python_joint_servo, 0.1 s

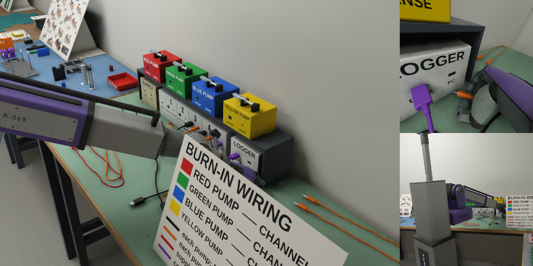R joints 1 68 154 -2 -23 45, 791 21 796, 27 39 -88, 83 -56 0, 7, tips 17 29 103, 18 66 104, 7 36 87, -8 31 78, -18 32 70. Torso joints 704. Base. Camera 483 -861 1530, 16 84 -51, 98 -20 -1
arm.servo_j([0.011, 1.186, 0.154, -0.041, -0.394, 0.778])
arm.gripper.move(0.007)
arm.move_thumb(0.017, 0.029, 0.103)
arm.move_index(0.018, 0.066, 0.104)
arm.move_middle(0.007, 0.036, 0.087)
arm.move_ring(-0.008, 0.031, 0.078)
arm.move_little(-0.018, 0.032, 0.070)
torso.move(0.704)
base.move(0.000, 0.000, 0.000)

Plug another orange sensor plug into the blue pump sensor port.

arm.servo_j([0.011, 1.184, 0.155, -0.041, -0.394, 0.778])
arm.gripper.move(0.002)
arm.move_thumb(0.017, 0.033, 0.104)
arm.move_index(0.018, 0.062, 0.105)
arm.move_ring(-0.009, 0.031, 0.078)
arm.move_little(-0.018, 0.032, 0.071)
